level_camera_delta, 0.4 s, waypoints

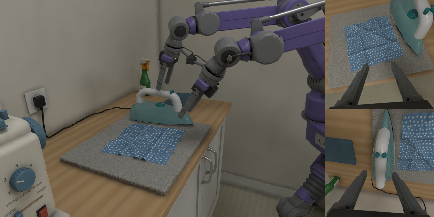R -4 266 953, -25 93 25, -48 10 -87, 62. L 72 304 741, -45 86 25, 53 3 85, 55. Camera 457, -1 37 93, 100 2 0

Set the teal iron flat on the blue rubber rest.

R501500495506495502500 L500500501
